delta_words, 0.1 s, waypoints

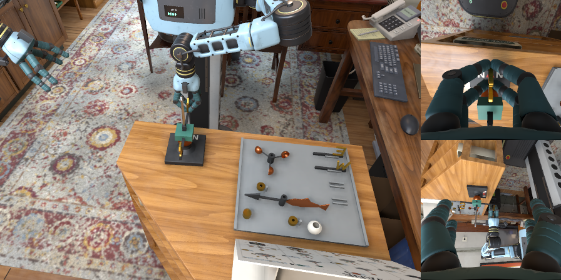R -448 516 720, 64 76 5, -8 0 100, 112, tips 19 -66 131, 19 66 131, -19 66 131, -19 -66 131. L -71 687 761, 1 100 -1, 100 -1 -6, 0, tips 18 6 131, 19 -7 130, -19 -9 130, -19 8 130. Base. Camera 1584, 1 75 66, 100 -1 0

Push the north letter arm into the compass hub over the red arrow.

R right 0 tipaway 0i500500500m500500500r500500500 L left 2 near 12 tipaway 0t500499500i500503499m500514493r500486493 B500500500
